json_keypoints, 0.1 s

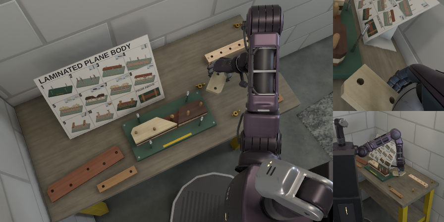R 164 -500 89, 0 -1 -100, 98 -22 0, 53, tips 12 4 105, 18 70 105, 3 70 105, -11 70 102, -23 67 92. Base. Camera 291 82 1177, 5 -35 -94, -99 -16 1
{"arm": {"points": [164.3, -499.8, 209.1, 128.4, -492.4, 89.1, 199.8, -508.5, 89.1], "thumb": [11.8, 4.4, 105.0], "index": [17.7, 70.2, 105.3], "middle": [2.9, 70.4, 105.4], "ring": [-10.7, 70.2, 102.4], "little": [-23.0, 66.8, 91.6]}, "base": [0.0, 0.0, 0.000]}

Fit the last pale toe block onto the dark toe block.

{"arm": {"points": [170.6, -489.5, 217.6, 141.2, -488.7, 97.6, 199.9, -491.4, 97.6], "thumb": [11.6, 30.5, 102.1], "index": [17.3, 53.9, 103.3], "middle": [3.2, 62.2, 104.2], "ring": [-10.5, 66.1, 102.2], "little": [-23.0, 66.6, 91.6]}, "base": [0.1, 0.1, 0.000]}
